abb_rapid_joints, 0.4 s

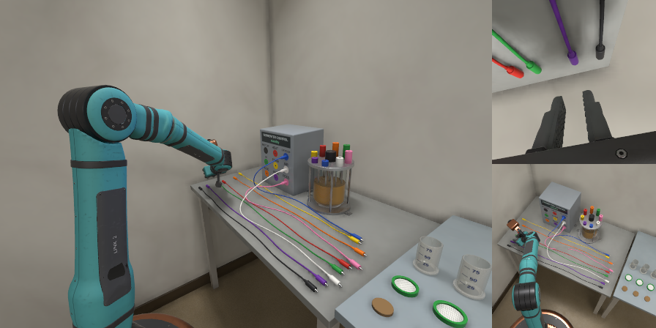R joints -52 8 115 72 45 -104, 384 659 834, -24 79 -57, -96 -29 0, 22. Base. Camera 345 -469 1251, 19 93 -31, 97 -22 -7
MoveAbsJ [-52.2,7.7,115.1,71.8,44.7,-104.0], vmax, fine, tool0;
g_MoveTo 22.3;
Set_base [0.0,0.0,0.0];

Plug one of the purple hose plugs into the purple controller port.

MoveAbsJ [-52.7,9.0,115.6,74.5,45.3,-107.4], vmax, fine, tool0;
